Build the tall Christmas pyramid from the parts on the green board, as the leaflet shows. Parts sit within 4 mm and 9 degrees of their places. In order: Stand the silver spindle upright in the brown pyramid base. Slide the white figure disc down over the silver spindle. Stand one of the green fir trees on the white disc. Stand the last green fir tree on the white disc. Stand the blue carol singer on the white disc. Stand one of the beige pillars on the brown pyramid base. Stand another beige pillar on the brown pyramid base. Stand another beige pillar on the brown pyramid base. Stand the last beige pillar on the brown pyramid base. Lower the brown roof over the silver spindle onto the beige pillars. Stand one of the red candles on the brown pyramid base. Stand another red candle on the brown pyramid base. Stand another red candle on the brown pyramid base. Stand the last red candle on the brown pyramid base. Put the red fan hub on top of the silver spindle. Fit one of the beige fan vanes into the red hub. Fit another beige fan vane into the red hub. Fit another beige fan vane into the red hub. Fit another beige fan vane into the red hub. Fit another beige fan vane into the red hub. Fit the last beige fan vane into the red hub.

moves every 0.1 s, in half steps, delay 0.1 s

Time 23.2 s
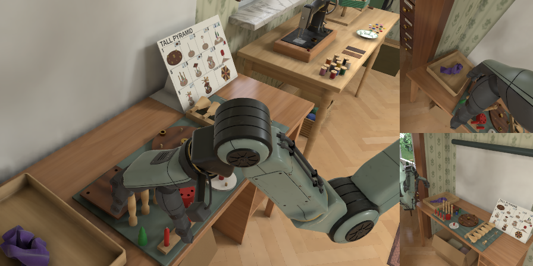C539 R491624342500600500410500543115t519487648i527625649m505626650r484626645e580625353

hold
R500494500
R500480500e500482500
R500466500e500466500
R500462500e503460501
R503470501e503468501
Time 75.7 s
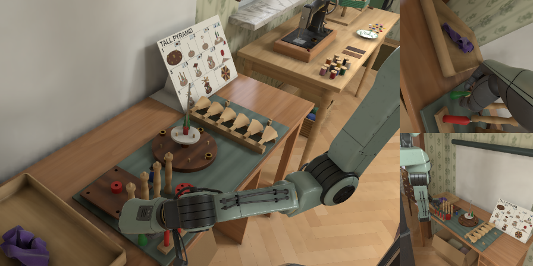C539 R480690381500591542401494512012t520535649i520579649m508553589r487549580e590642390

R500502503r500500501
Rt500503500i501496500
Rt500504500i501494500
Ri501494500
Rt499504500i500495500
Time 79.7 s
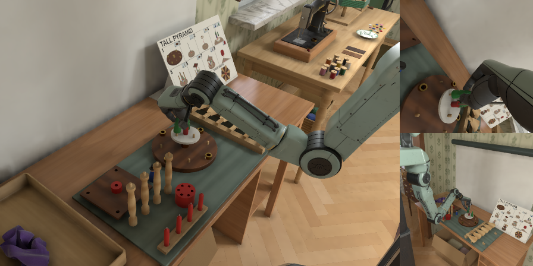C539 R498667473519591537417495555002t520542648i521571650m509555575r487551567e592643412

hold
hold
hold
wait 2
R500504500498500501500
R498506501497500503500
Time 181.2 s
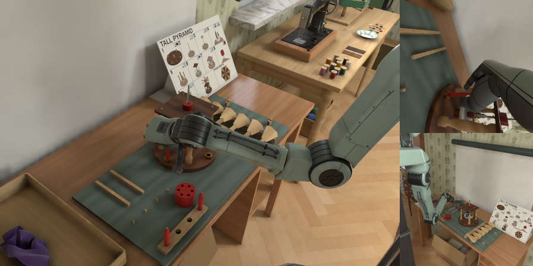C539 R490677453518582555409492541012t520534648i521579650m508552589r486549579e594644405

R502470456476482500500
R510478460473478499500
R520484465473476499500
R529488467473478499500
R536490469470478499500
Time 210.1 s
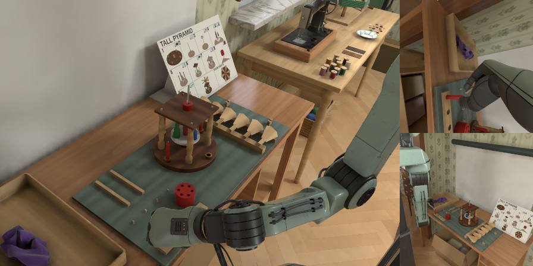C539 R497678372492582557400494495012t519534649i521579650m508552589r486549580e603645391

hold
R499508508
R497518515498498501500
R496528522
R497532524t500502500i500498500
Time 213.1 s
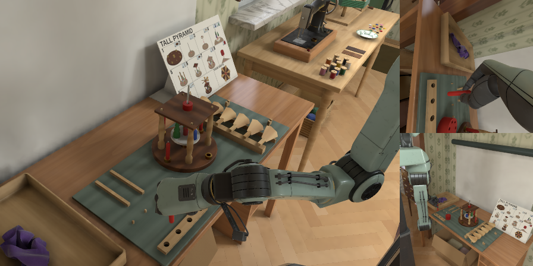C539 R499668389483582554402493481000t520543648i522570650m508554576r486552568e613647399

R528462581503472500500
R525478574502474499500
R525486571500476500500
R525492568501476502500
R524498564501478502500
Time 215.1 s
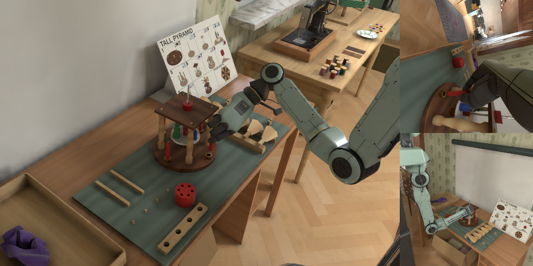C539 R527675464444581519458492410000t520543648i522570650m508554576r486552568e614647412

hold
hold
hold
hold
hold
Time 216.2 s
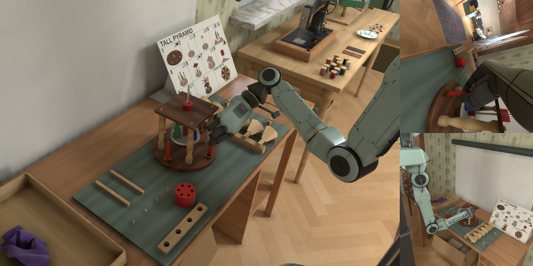C539 R527679464445582516458489410000t520543648i522570650m508554576r486552568e614647414

R493504498
R496504498
R500504500
R500504500
R500502500
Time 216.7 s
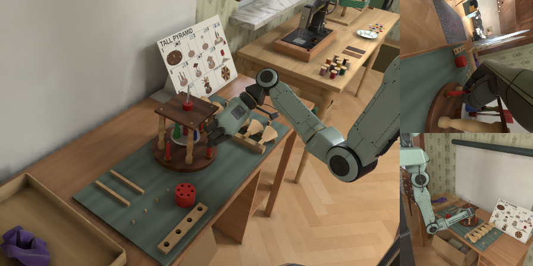C539 R526680464445582516458489410000t520543648i522570650m508554576r486552568e613647414

R500502500
hold
hold
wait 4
R500504500t504525490i504475489
R502508499t505527489i505474488
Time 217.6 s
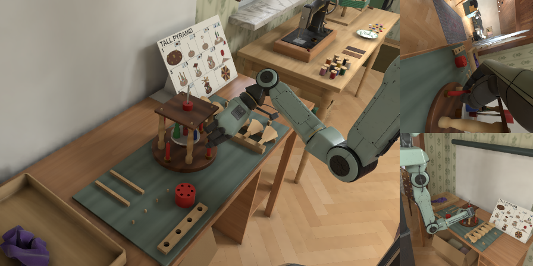C539 R526680464445582516458489410000t520543648i522570650m508554576r486552568e613647414

R503510500t504528489i502473487
R503510503i497474488
R501510502t508525491i504477491
R500512500t509527490i504476490
Rt510528489i505474489
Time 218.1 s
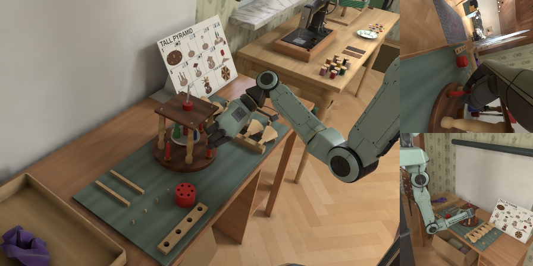C539 R526682464445582516458489410000t517543648i522569650m508554576r486552568e614647413

Rt507527489i500473487
Rt508525489i496473486
Rt511524491i503476490
Rt512526490i503475489
Rt511520493i501482492m500500499r500500499
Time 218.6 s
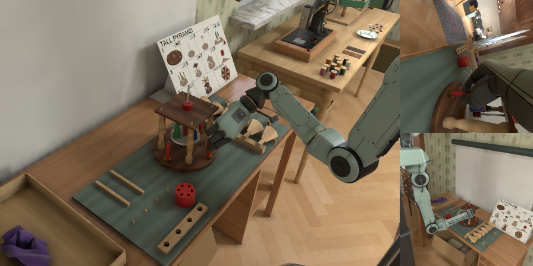C539 R526683464445582516458489410000t516544648i524568650m508554576r486552568e614647413

Rt509512497i501489496
Rt503504499i502496499
R499498498t499500500i501500500m500500501r500500501
Ri501500500m500500501r500500501
Rt498500500i500501500
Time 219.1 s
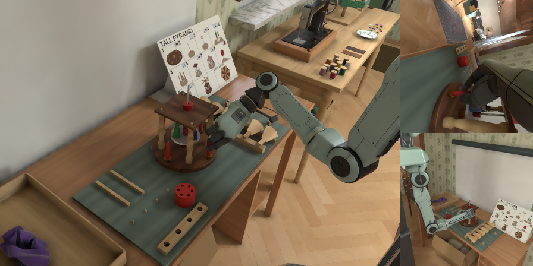C539 R526683464445582516458489410000t518543648i523570650m508554575r486552567e614647413

R503496500t499500500
R503490500t500497499i500503499
R504486499t501493499i499507499m500499504r500499503
R504484499t502492500i498508500m500498508r500499506
R504490499i497505501m500498509r500499506
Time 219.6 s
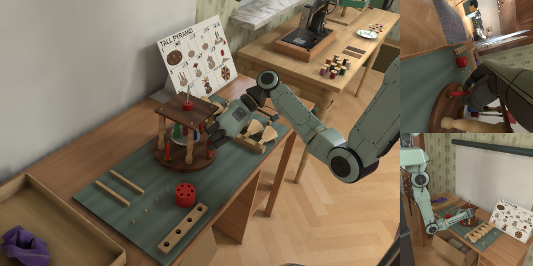C539 R527681463445582516458489410005t517540648i523573649m508554577r486551568e614647413

Rt502498501m500499508r500499506
R500500500m500500506r500498505
Rm500500503r500498505
Rm500501502
hold
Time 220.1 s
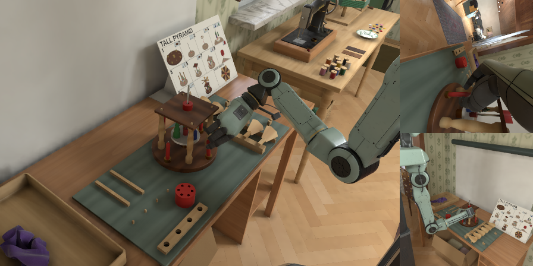C539 R527680463445582516458489410012t519534649i521579650m508552588r487548579e614647413

hold
R510484496
R521470490499500498500
R520464475495504488500
R511466458492506475500
R491468447488508468500
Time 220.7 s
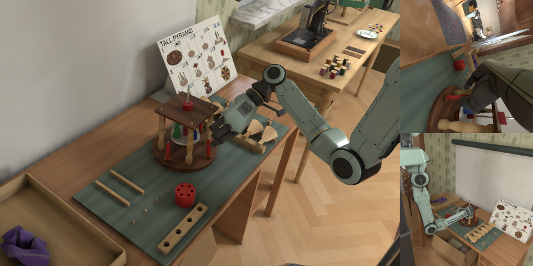C539 R531675461448584515457489411012t519534649i521579650m508553589r487548579e615647411

R471472445487510466500
R458478449487508466500
R451484453485508465500
R442492458485510465500
R439498463487508469500
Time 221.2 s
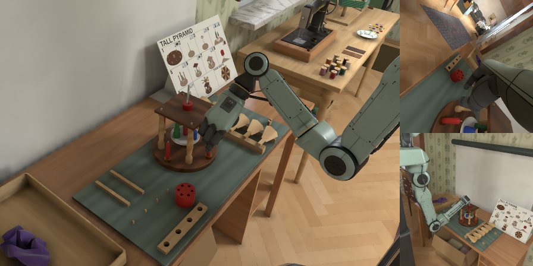C539 R525668446479597508447495416012t519534649i521579650m508553589r487548579e607646416

R448500471489506475500
R462500480491506481500
R481500490
hold
R500498500
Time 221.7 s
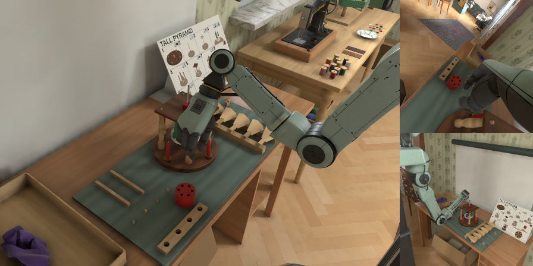C539 R513668439501600500441501419012t519534649i521579650m508553589r487548579e593642421

hold
hold
hold
hold
hold
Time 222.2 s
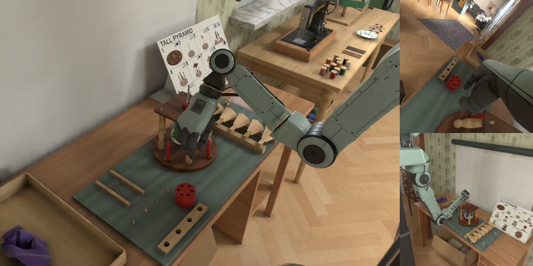C539 R513668439500600500441500419012t519534649i521579650m508553589r487548579e593642421

R500492500e500492500
R500480500e500480500
R500466500e498466501
R500454500e498458501
R500446500e497454503
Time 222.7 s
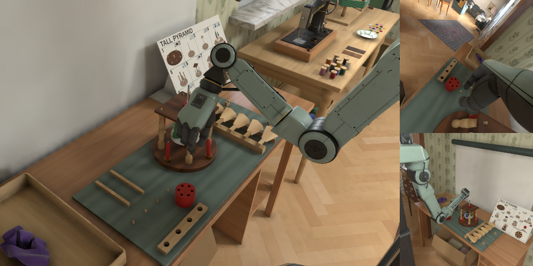C539 R513663439500600500441500419012t519534649i521579650m508553589r487548579e593638421

R500452500e498456501
R500456500e498458501
R500460500e500460500
R500460500e500460500
R500460500e500460500
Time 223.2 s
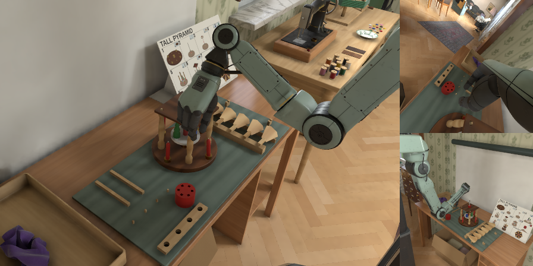C539 R513650439500600500441500419012t519534649i521579650m508553589r487548579e593626422

R500462500e500460500
R500462500e500460500
R502462499e500460500
R500466500e502460499
R500478500e503464497
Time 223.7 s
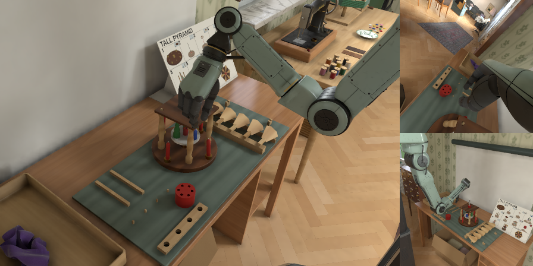C539 R513639439500600500441500419012t519534649i521579650m508553589r487548579e593615422

R500490500
hold
hold
hold
hold
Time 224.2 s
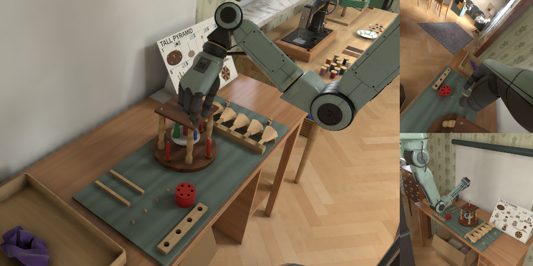C539 R513637439500600500441500419012t519534649i521579650m508553589r487548579e593611421

R499516493500508500500t500499500i499501500
R496536483500516500500t500495500i499504500
R492558472498526501500t500492500i499508500
R490574467498534501500t500489500i499510500
R489584462498536501500t500489500i499511500
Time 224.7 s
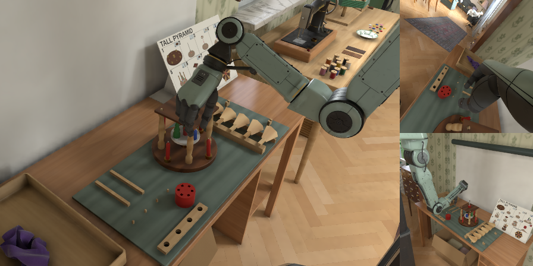C539 R512647435500600499430500429021t519529649i520584650m508553589r487548579e598613417

R489586459500538503500t501488500i500511500
R490584461500538503500t500488500i500511500
R489584462500538503500t500491500i500509500
R487584464500538503500
R490580467500534503500
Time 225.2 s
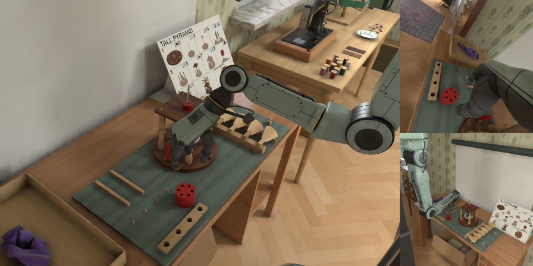C539 R508670424500600499410499457045t519512649i519600651m508553589r487548579e611616407

R494562478500522503500
R498542491
R500522497501502502500
hold
R500500500
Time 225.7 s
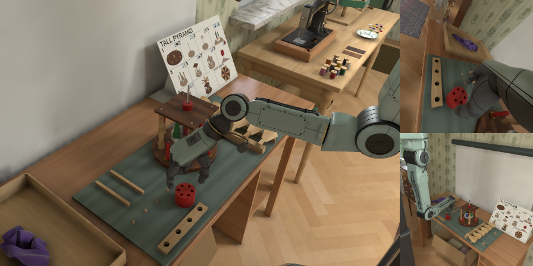C539 R507682420499600499405498470047t519511649i519601650m508553589r487548579e615616405

hold
hold
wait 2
R499510498
R500522497
R500532497
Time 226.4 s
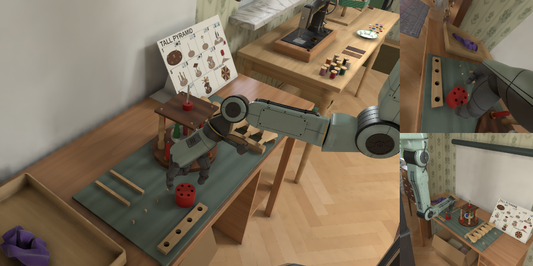C539 R507684420498600499405498470047t519511649i519601650m508553589r487548579e615616405

R499536498t500501500i500501500
R499530498t500502500i500502500
R500522500t500507500i500498500m500500499r500500499
R500512500t500501500i500501500m500499500r500500501
R500504500t500503500i500498500
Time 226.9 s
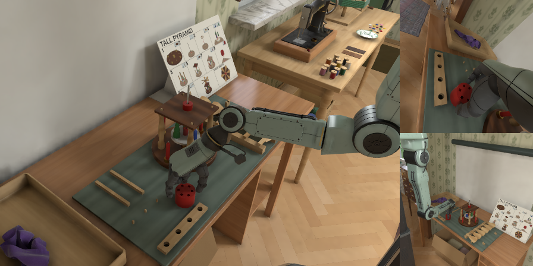C539 R507692420498600499405498470043t519515649i519601650m508553589r487548579e614616405

R500502500501500502500t500504500i500498500m500500501r500500501
Rt500504500
Rt500504500i500497500
Rt500503500
Rt500504500i500497500
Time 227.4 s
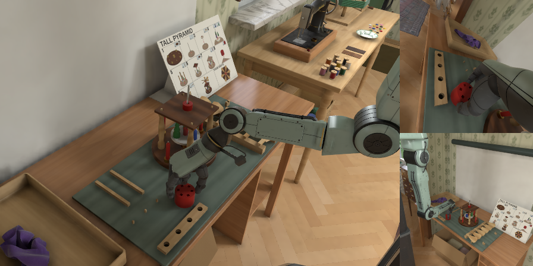C539 R507692420498600500405498470038t519519649i519599651m508553590r487548580e614616405

Ri500496500
Rt500504500i500496500
Rt500499500i500499500
Rt501504499i501496499m500500499r500500499
Rt501509499i501491499m500499496r500500496
Rt501512498i501489499
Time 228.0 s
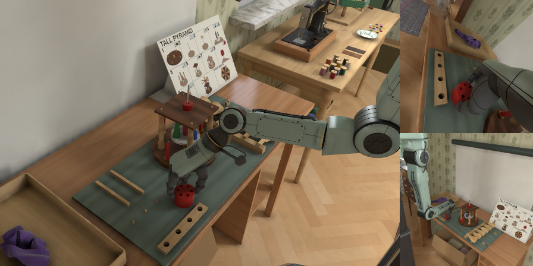C539 R507692420498600500405498470034t519521649i520595650m508553589r487548580e614616405

Rm500500496r500500496
R500498500t501512498i501488499m500500496r500500497
R498484501m500500496r500500497
R497464505500504500500m500500496r500500497
R491446521500514500500m500500496r500501497
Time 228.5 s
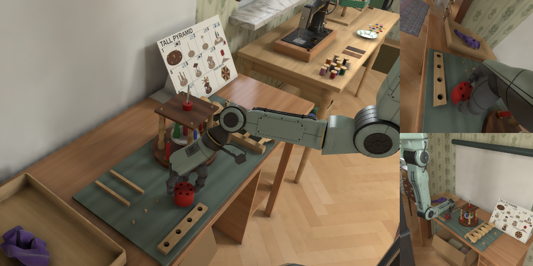C539 R507690420498600500405498470032t519523649i519595650m508552583r487548574e614616405

R484434540500524500500
R476428552499532498500m500500496r500501497
R473426558499534498500
R473426558500534500500t500511498m500501498r500501497
R473424558501536502500
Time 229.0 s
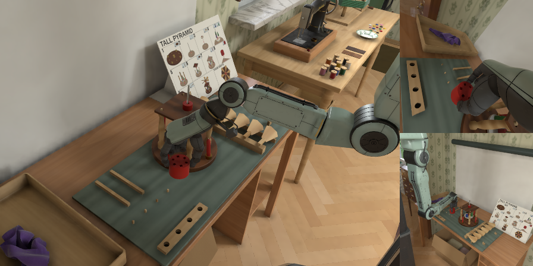C539 R501671432498600499400498496032t519523649i519595650m508552577r487550569e613616406

R475424556502536499500m500502499r500502498
R473426558502534499500
R473426558500534500500
R473426558500536500500
R473424558502536499500
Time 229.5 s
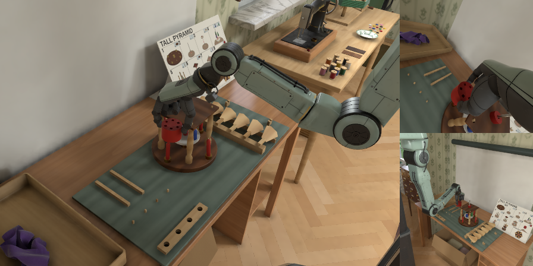C539 R494651448497600500404498529033t519523648i519595650m508554576r486552567e604614410

R473424558502534499500
R473426558502534499500
R475426556502534499500
R475430554502534499500
R477436549500530500500
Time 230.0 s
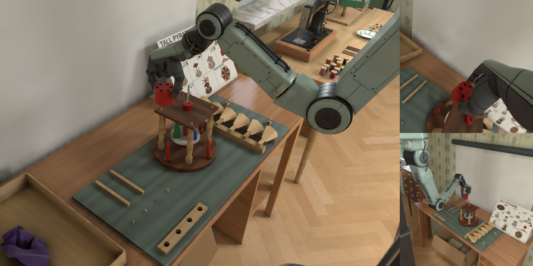C539 R487630464498600501419498559033t519523648i519595650m508554576r486552567e589610417

R483452536500522500500
R491468523503514500500
R496486511503508500500
hold
R499500498
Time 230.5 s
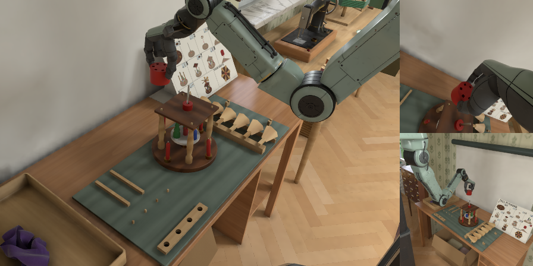C539 R484621471498600502430498571033t519523648i519595650m508554576r486552567e579605421

hold
hold
hold
hold
R515500503
R533502508
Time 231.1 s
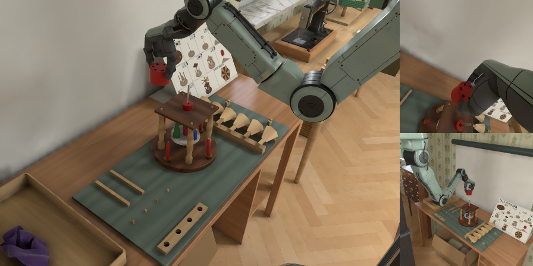C539 R484621471498600502430497571033t519523648i519595650m508554576r486552567e579605421

R554504514
R571506518
R577506518
R570508516499500498500
R546514510
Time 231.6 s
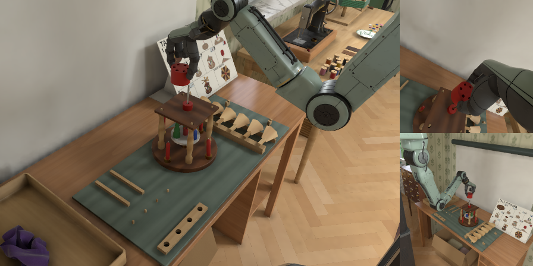C539 R501622475498600502430497571033t519523648i519595650m508554576r486552567e589610420

R522520504
R506514500
hold
hold
hold
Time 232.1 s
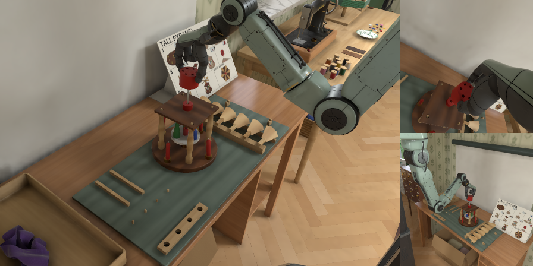C539 R505625476498600501430498571033t519523648i519595650m508554576r486552567e595612418

R501500502
hold
R498502501500502500500
R498502501
R500504503
R500504503
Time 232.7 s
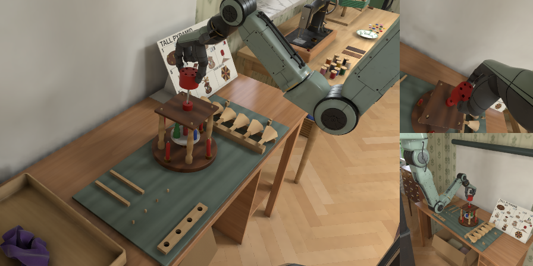C539 R505626477499600501430498572033t519523648i519595650m508554576r486552567e595611418

R500504503
hold
R500504500
R500506500
R502508499
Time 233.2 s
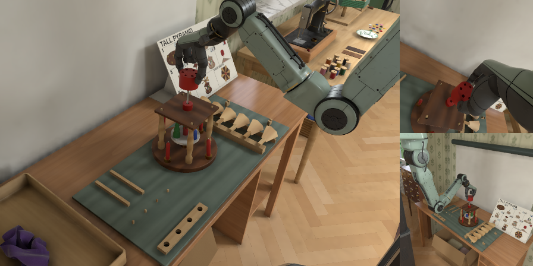C539 R505627477499600501430498572033t519523648i519595650m508554576r486552567e595612418

R502508499
R500508500
R500508500
R500510500
R500510500
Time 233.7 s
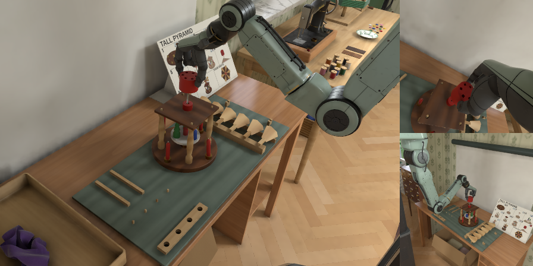C539 R505630477499600501430498572033t519523648i519595650m508554576r486552567e596612418

R500508500
R502508499
R502508499
Rt502512499
hold
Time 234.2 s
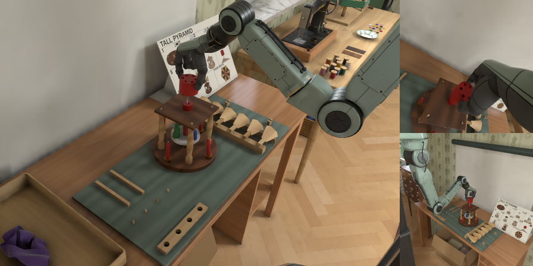C539 R505632477499600501430498572033t519523648i519595650m508554576r486552567e597612417

hold
R498502501t500506499i500494499
R498504501t499500500i500499500
R500504500t499499500i500501500
hold
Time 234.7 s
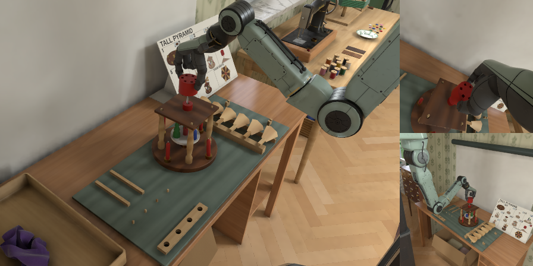C539 R505632477498600501430498572034t519522649i519596650m508554576r486552567e597612417

Rt500499499i500501500
Ri500501500
Rt500495500i500505500m500500501r500500501
Rt500490500i500507500m500499506r500498506
Rm500500507
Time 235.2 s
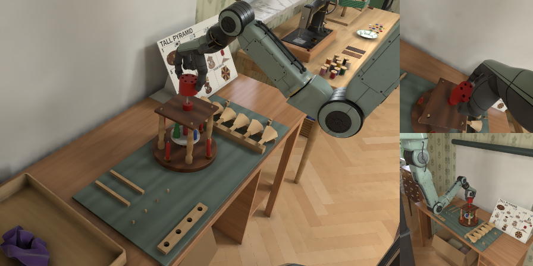C539 R505633477499600501430498572040t519518648i519600650m508554576r486552568e597612417

Ri501501500m500500507r500499506
Rt501498500m500500507r500499506
Ri500498500m500499506r500499506
hold
Rm500499502
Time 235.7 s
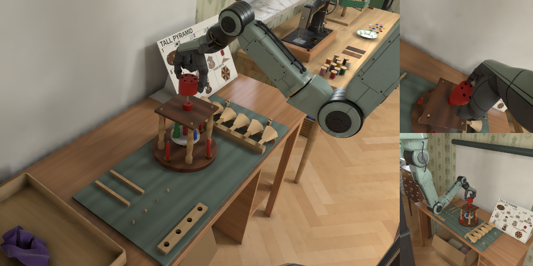C539 R505633477499600501430498572048t520511648i520602650m508553588r487549578e597612417

R500498500
R500486500
R500470500t500502500r500500501
R507456508500498500500t500506500i500496500
R516454518t500509500i500492500
R532486533500498500500t500511500i500490500
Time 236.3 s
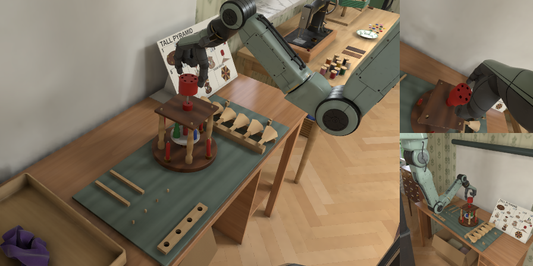C539 R506627478498600501430498571045t520513648i519601650m508552589r487549580e595612418

R548532543t500511500i500489500
R561562545t500510500i501489500
R563568546t500509500i501489500
R562570544t500508500i501489500
R559572541500498500500t500508500i500494500
